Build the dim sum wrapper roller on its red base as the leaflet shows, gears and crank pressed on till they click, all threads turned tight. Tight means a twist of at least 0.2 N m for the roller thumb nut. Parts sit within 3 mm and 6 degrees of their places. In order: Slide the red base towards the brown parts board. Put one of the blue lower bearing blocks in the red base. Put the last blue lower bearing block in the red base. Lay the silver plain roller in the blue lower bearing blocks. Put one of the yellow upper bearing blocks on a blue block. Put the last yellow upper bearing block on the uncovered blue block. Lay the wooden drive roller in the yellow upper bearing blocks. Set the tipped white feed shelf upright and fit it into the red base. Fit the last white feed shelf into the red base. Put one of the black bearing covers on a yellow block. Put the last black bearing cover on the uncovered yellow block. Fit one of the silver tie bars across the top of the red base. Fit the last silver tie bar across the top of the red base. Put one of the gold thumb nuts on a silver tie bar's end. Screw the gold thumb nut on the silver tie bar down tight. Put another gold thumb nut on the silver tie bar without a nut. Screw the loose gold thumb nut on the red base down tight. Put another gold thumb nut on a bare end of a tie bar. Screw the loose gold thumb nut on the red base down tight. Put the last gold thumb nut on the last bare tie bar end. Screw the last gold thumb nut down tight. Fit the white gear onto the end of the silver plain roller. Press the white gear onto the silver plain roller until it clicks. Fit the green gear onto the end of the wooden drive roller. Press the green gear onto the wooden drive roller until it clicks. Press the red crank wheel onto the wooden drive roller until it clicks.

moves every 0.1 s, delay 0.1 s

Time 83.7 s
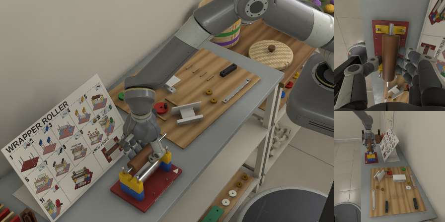C546 R479817507501600500420500560033t500472675i530528678m500528678r470528678e551682525

hold
hold
hold
hold
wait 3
R501505501
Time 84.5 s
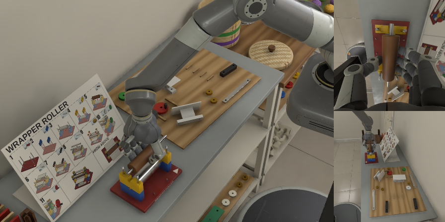C546 R479817508500600500420500560033t500472675i530528678m500528678r470528678e551682525

R501511502
R501511502
R500508501
R501509500
R500510500
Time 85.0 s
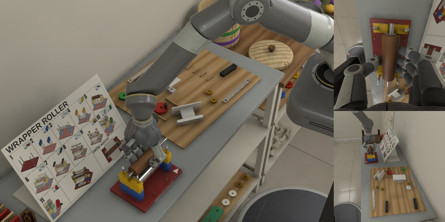C546 R480822508500600500420500560033t500472675i530528678m500528678r470528678e549684525

R500512500
R501512500
R501507500
hold
hold
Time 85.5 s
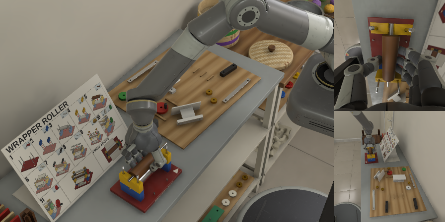C546 R480827508500600500420500560033t500472675i530528678m500527678r470528678e547688525

R500500500t500526490i500484495m500483495r500484495
Rt500509498i500495499m500494499r500495499
Rt500499500i500501500m500501500r500501500
Rt500498500i500502500m500502500r500502500
Rt500497500i500503500m500503500r500503500
Rt500497500i500504500m500504500r500504500
Rt500494500i500506500m500506500r500506500
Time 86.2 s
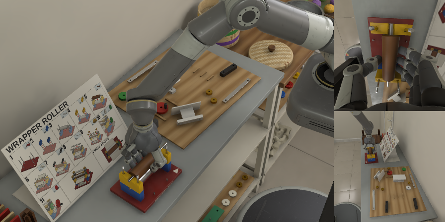C546 R480827508500600500420500560038t500468675i530530678m500530678r470530678e547688525

Ri500504500
Ri500503500r500503500
hold
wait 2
R500499500
R500492500
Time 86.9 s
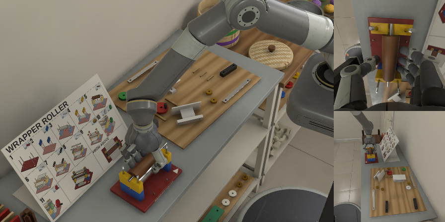C546 R480827508500600500420500560050t500463676i530535678m500536678r470535678e547688525

R500484500
R500477500
R501474501
R500476501
R500482500
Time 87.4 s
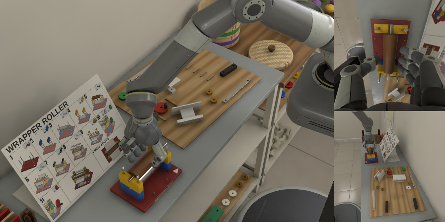C546 R480818508500600500420500560050t500463676i530535678m500536678r470535678e551682525

R500491500
hold
R500500500
hold
Ri500501500r500501500
Rt500492503i500512502m500508502r500512502
Rt500474506i500537503m500525504r500537503
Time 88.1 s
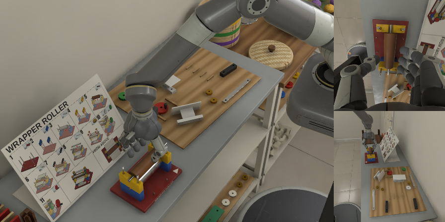C546 R480813508500600500420500560050t500462676i530536678m500536678r470536678e552680526

Rt500456503i500561496m500542502r500561496
Rt500453498i500572481m500545498r500572481
Rt500465495i500547483m500533495r500555476
Ri500525486r500531481
Rt500491497i500514489m500507498r500514489
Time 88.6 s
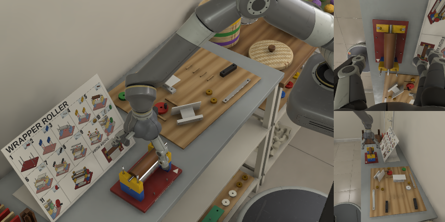C546 R480813508500600500420500560144t500416679i530610668m500584680r470611668e552680526

Ri500511491
R500498501t500502499m500495500
R502493505500498501500t500511499i500504497m500487500
R505489511499496501500t500511500
R510493523497492502500t500509500m500494500
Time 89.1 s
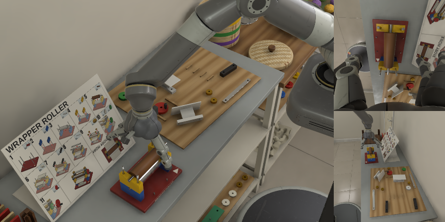C546 R480812509499600500419500559149t500413676i530624657m500584678r470624657e553679526

R515501534495489503500t500508502i500497503m500486503r500497502
R518507542494487503500t500498500i500499500m500497500r500501500
R519509546493485503500t500500499
R520510547493485502500t500501498e506497557
R519510547493485502500t500506501i500502498m500491501r500499501e507501558
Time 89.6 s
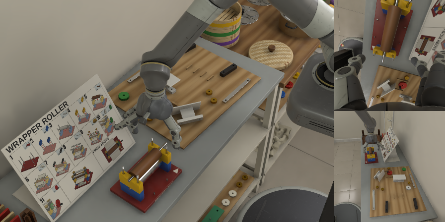C546 R489814530495599489407499537130t500420677i530621661m500574679r470625657e558672551

R519510547492485502500t500520503i500501499m500468501r500493506
R519510546492485501500t500501500i500503497m500502500r500500501
R519510547492485501500i500503497
R519510547492485501500i500506494
R519510547492485500500i500507494
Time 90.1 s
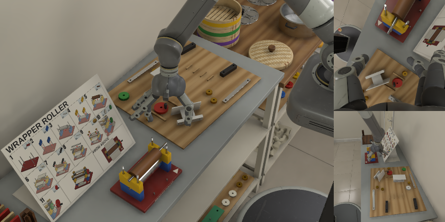C546 R498818552497597476401500512116t500428677i530618663m500567680r470623658e563675576

R519510547492485499500t500498499
R519511547493485499500
R518511546493485499500
R516512540493486499500
R513514533495489498500
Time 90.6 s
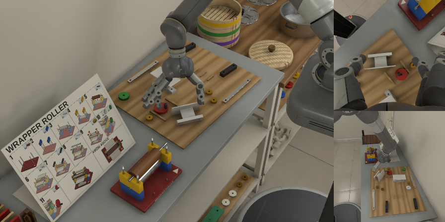C546 R509824578506592462402500483128t500423676i530624658m500575679r470624657e570686600

R508515521497493498500
R504515509499497499500
R501510502500499500500
R500504500
hold
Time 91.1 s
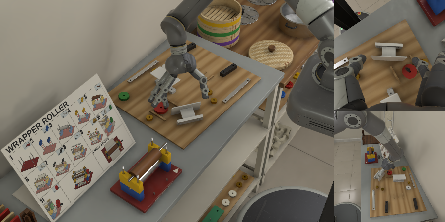C546 R513831588513590458404500471129t500423676i530624658m500575679r470624657e570696607

hold
hold
R501507500
R501514500
R501518500
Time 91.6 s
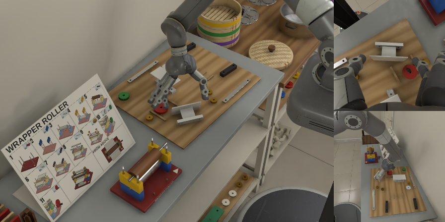C546 R513833587513590458404500471129t500423676i530624658m500575679r470624657e569696608

R500519501
R500518501
R500514500
R501508499
hold
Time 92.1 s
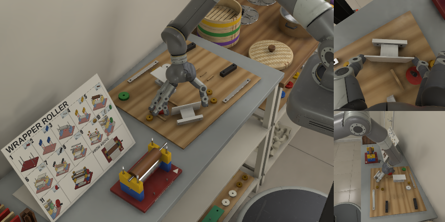C546 R513842588513590458404500471129t500423676i530624657m500575679r470624657e567704609

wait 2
Rt500506500m500497500
hold
Rm500496500
Rm500496500
Rm500496500
Rt500502500m500496500
Rt500502500m500496500
Rt500503500m500496500
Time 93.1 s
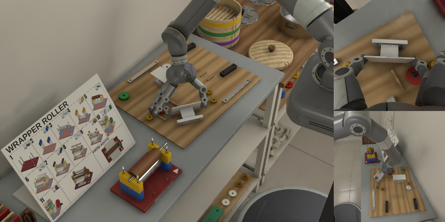C546 R513842587513590458404500471115t500429676i530624657m500568678r470624657e567704609

Rt500503500m500496500
Rt500500501m500498500
Rt500504501i500498501m500492501r500497503
Rt500508501i500494505m500486501r500493506
R500499500501500500500t500510501i500490508m500484501
R500498500504500501500t500511500i500492506m500484500r500492506
R500496499507500502500i500494504r500492506
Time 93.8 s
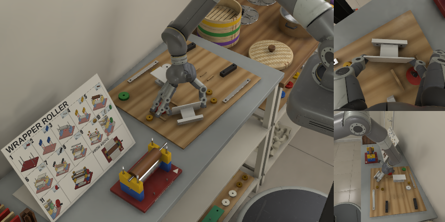C546 R513842588512591459404500471111t500431676i530614666m500565679r470618662e567703609

R500494498510500503500t500511501i500497502r500492506
R501493497512500504500t500511501r500492505
R501493497513499504500r500492505
R502494497513499504500i500503498r500492505
R501494496513500504500r500492505
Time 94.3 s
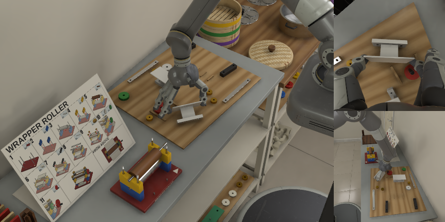C546 R514839587506598479404500471111t500431676i530605672m500565678r470607670e565692599

R501494496514500504500r500492504
R501494496514500504500
R502495495513500503500
R502496495513500503500r500496502
R502497496514500504500
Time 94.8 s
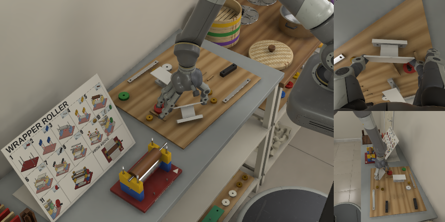C546 R514837585499600503404500471111t500431676i530605672m500565678r470598675e559680579

R501497495513500504500e488493445
R501497495512500503500
R502498497511499502500
R501499496511499502500
R501499496511500503500
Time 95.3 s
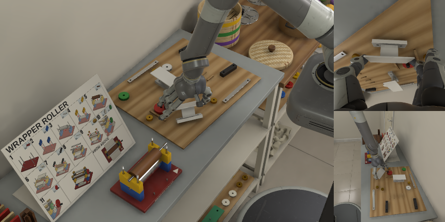C546 R515835584492597524404500471111t500431676i530605672m500565678r470595677e553677550

R501499496511500503500
R502500496511500503500
R502500496512500503500
R502500495513500503500
R502501495514500504500
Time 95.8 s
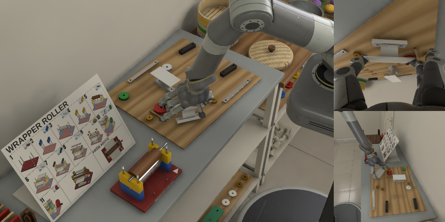C546 R515835582486589543404500471111t500431676i530606672m500565678r470594677e551685517

R502502495514500504500
R502502495514500504500
R502503496514500503500
R502503496513500503500
R501503497511500503500
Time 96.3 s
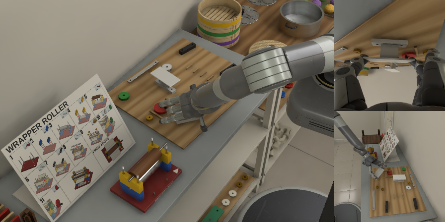C546 R516835579481575563404500471111t500431676i530606672m500565678r470594677e559706482

R501502498508500502500
hold
hold
hold
hold
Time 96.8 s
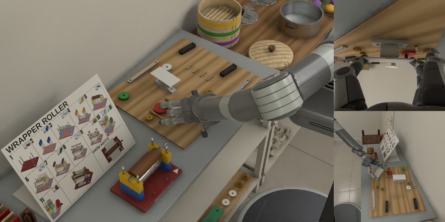C546 R516836579479568570404500471111t500431676i530606672m500565678r470594677e566717471

Rt500506501i500501499m500490501
Rt500501500i500501500m500498500
Rt500499500m500501500
Rt500498500i500502499m500503500
Rt500497500m500503500
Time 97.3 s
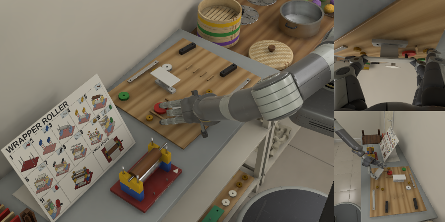C546 R516836579479568570404500471114t500430676i530605672m500567678r470594677e566717471

Ri500499501
Rt500498500i500502499m500503500r500504498
Rt500497500i500510493m500506500r500517491
Rt500497500i500512491m500506500r500521488
Ri500509493r500520487
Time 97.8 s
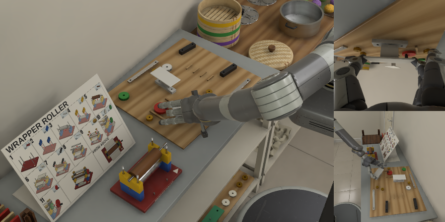C546 R516836579479568570404500471124t500426676i530612667m500573678r470608670e566717471

R500498500t500498500i500505496r500512491
R500492500t500498500i500505496r500510492
R500486500i500505496r500507494
R500480500i500505496
R500479501i500511490r500502498
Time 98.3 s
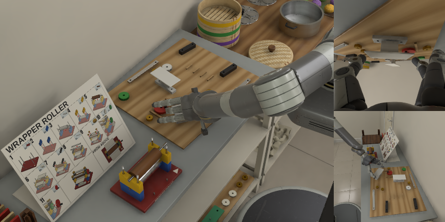C546 R516830578479568570404500471128t500423676i530615666m500575678r470623659e567712472

R501483501
R501489500r500501499
R500494500i500506494
Ri500503497
hold
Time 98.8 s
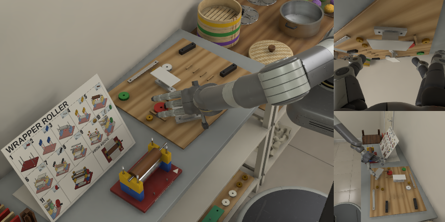C546 R516825578479568570404500471128t500423676i530620661m500575678r470624657e569706473

Ri500503497
R500499500i500507494
Ri500507494
hold
hold
R500493500499500500500
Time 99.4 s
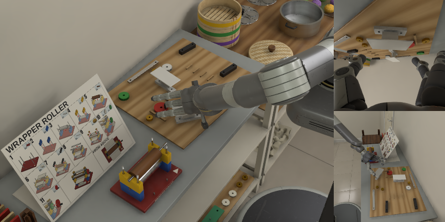C546 R516824579479568570404500471128t500423676i530624658m500575678r470624657e569706473

R500487501496499499500
R500490502492499497500
R500497503489500496500
R499501503486500496500
R499502502485500496500
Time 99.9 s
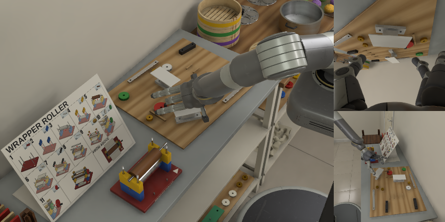C546 R516821579481576562405500470128t500423676i530625657m500575678r470624657e566692484

R499501503485499495500
R499501502486499495500e492467568
R499501502487500496500
R499502502487500496500
R499502502487499496500e501484562
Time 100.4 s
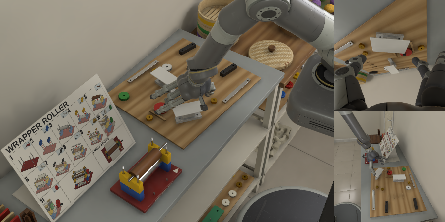C546 R516823579488591539405501469128t500423676i530625657m500575678r470624657e560672525

R499502503487500497500
R499502502487500497500e504493554
R499501501489500497500
R500502501492500497500
hold
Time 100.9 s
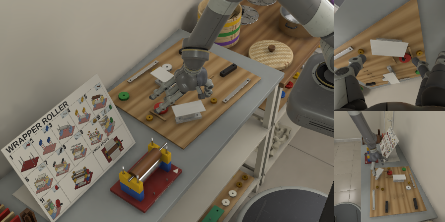C546 R515823580493598520405500468128t500423676i530625657m500575678r470624657e561668546

R500500500498500500500
R500500499
hold
hold
hold
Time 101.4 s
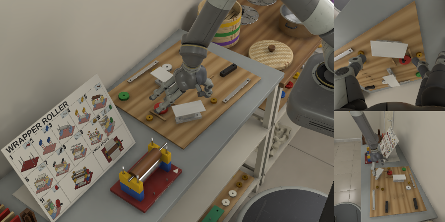C546 R515824580494598516405500468128t500423676i530625657m500575678r470624657e562668551

R501507498500498500500
R502514496500497500500
R502518496500497500500
R501519497500498500500
R501517499
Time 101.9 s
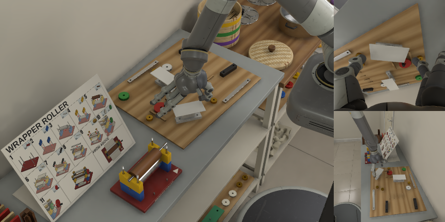C546 R516829579494599516406500465128t500423676i530625657m500575678r470624657e559671551

R500514500500499500500
R500508500
hold
R500500500
hold
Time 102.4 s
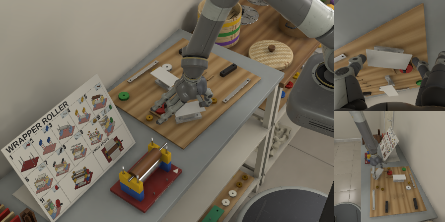C546 R516835578494599516407500463128t500423676i530625657m500575678r470624657e555676551

Rt500504500m500496500
Rt500505500m500495500
hold
Rt500503500m500495500
Rt500502500m500495500
Rt500502500m500495500
Rt500503500m500495500
Rt500504500m500495500
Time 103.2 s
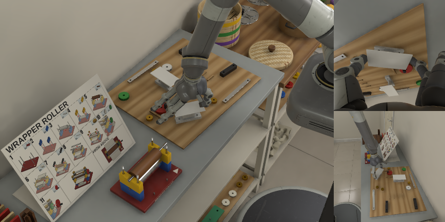C546 R516835578494599516407500463114t500429676i530625657m500566678r470624657e555676551

Rt500501500
Rt500505501i500497503m500490501r500495505
Rt500509501i500492506m500484501r500493506
Rt500510501i500492507r500493506
R500498500t500513501i500492506m500483500r500490508
R500490500i500492506r500493505
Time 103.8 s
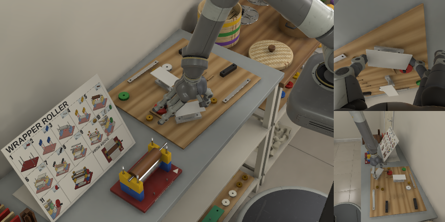C546 R516835578494599516407500463111t500429676i530617663m500563678r470614666e555675551

R500479499i500492506r500495503
R499468492500498500500i500492505r500497502
R498462483500494500500i500492505
R495462471500490500500
R493466461500487499500i500494504
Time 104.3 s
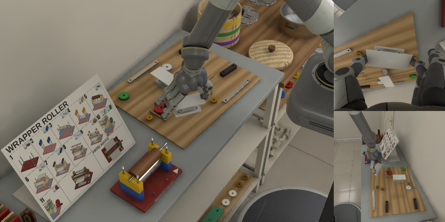C546 R515820573492598516410499457110t500430676i530606671m500563678r470605672e563666549

R492469456500485499500
R491471455500485500500
R490472454500486500500i500499500
R490473453500486500500i500501499
R488476452500486500500
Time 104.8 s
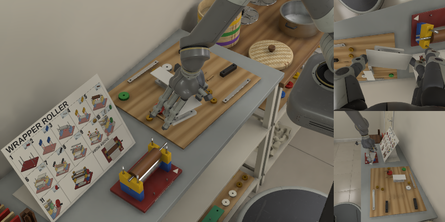C546 R510803549488598513424500434110t500430676i530601674m500563678r470605672e576657540

R487480451499488499500i500498501
R485485451499489499500
R483490450500490500500
R482496449500492500500
R481502449499494500500
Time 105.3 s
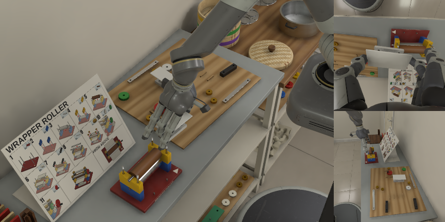C546 R502795521486598511441501420110t500430676i530600675m500563678r470605672e579655533

R480512453499495500500
R481522458500495501500
R486536468500497501500
R492546479499498501500
R496548491
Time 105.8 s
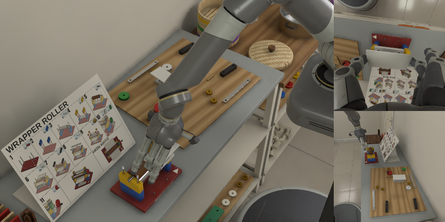C546 R493810498486599509447501415110t500430676i530599675m500563678r470606672e564669520

R499544499
R501535501
R501524502
R500511502
R501503501
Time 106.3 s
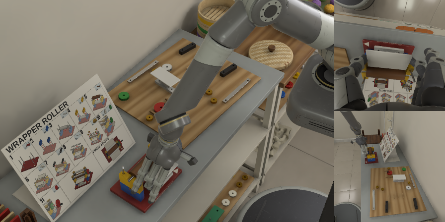C546 R492826497485599509448500415110t500430676i530599675m500563678r470606672e557678516

R501500500500500500500
hold
hold
R500500501
hold
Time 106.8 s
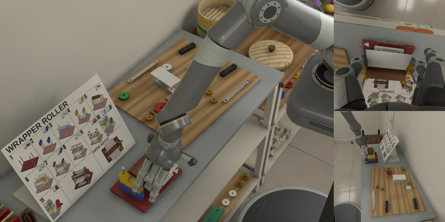C546 R492826497485599509448500415110t500430676i530599675m500563678r470606672e556679516

hold
hold
R499506500501500500500
R498511500502501501500
R498511500
R499508500
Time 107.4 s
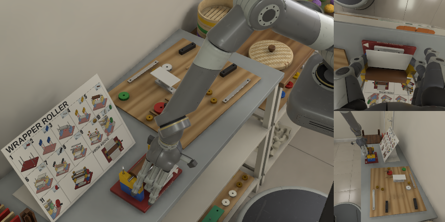C546 R492830497485598511447501415110t500430676i530599675m500563678r470606672e555682513

R501508501
R501508501
R501506500
hold
hold
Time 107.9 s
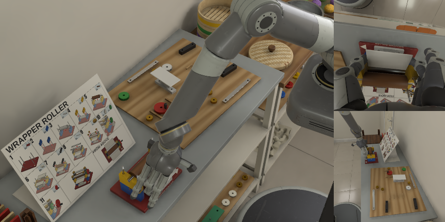C546 R492833497484598510447501415110t500430676i530599675m500563678r470607671e554684512

hold
Rt500509501m500487501r500502499
Rt500503500m500496500r500500501
Rt500499500m500501500
Rt500498500m500502500r500499501
Rt500496500m500503500
Rt500496500m500504500
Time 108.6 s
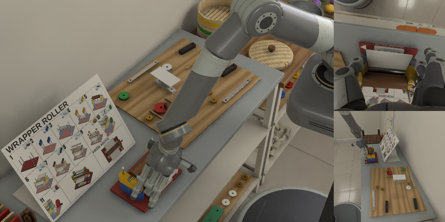C546 R492833497484598511447501415114t500428676i530599675m500565678r470608671e554684512

Rt500491500i500512493m500512500r500504497
Rt500493500i500519488m500510500r500511491
Rt500496500i500519487r500512491
Rt500501500i500514489r500512491
Rt500501500i500506495r500508493
